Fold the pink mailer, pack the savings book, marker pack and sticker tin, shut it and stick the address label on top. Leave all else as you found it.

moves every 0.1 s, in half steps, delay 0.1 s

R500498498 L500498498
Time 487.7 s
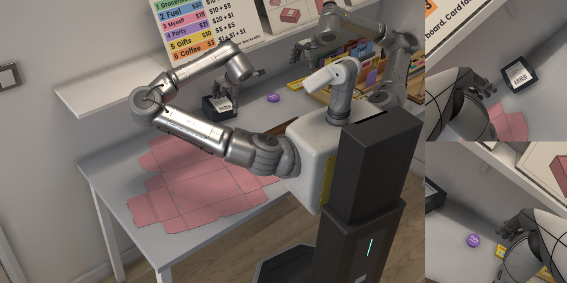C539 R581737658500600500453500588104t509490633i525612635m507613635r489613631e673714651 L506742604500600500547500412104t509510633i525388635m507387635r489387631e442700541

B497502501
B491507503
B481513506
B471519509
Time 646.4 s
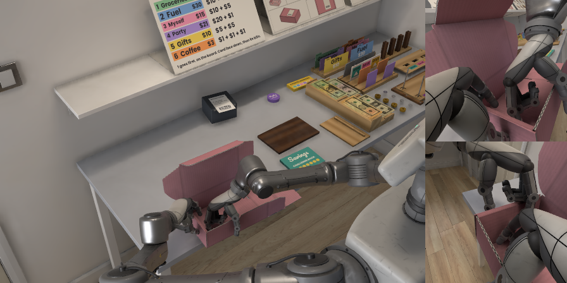C539 R497790492506590457405518525047t511506633i515591635m507547580r489544571e608746514 L479783498543588521491528404029t513482635i516420636m507453580r489456571e449709385

R489494489i504513499 Lt502488498
R491494489i504515499
R489494489i505516499 Lt502487498
R489494489i505517499 Lt502486498
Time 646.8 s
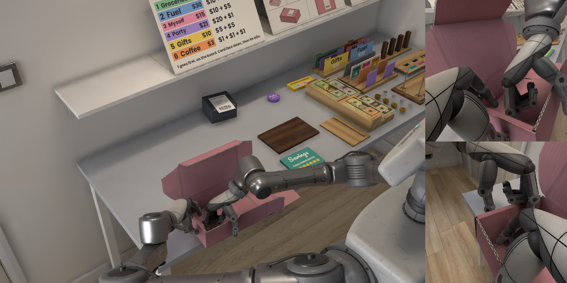C539 R496790492506590457405518526047t511506633i515591635m507547580r489544571e607745514 L478783498543588521491528404029t513482634i516420636m507453580r489456571e449709385

R489494489i506518499 Lt503485498m499499501
Ri506519499 Lt503484498
Ri506520499 Lt503484498
R495494491t500502501i506519498 Lt503483498
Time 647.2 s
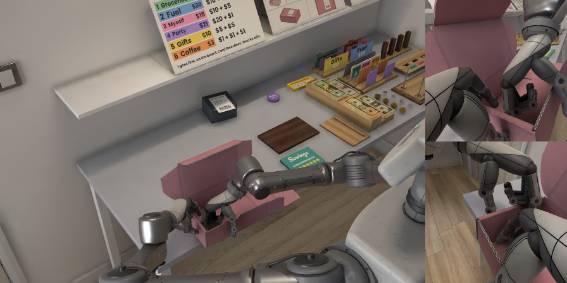C539 R495790491506590456405519526048t511507633i517594636m507547580r489544571e606745513 L478783498543588522491528404029t513481634i516420636m506453580r489456571e449709385

Ri505518498 Lm500500501
R495494493i505517497 Lt503483497
R493494491t500501500i504516497
R489494491i503514497 Lt503484497
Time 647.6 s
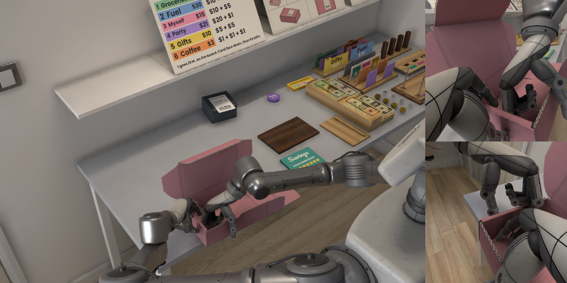C539 R495789491506590456405519525050t512508634i517599636m507547580r489544571e605745513 L479783498543588522491528405025t514478634i516420636m506452580r489456571e449710385

R489494489i503511497 Lm501501501
Rt500499499i503511497
Rt500499500
R493492491i504513498 Lt502486498
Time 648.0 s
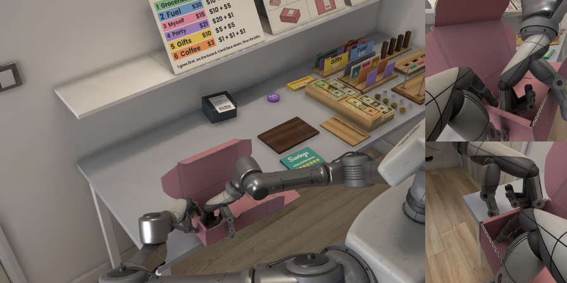C539 R494789491506590456405518526049t511507634i516596635m507547580r489544571e605745513 L478783498543588522491528404024t514477634i516420636m507453581r489456571e449709385

R493492489t500499500i504513498
R493494489t500499500
R491494489 Lt502487498m499501500
hold
Lm499500500
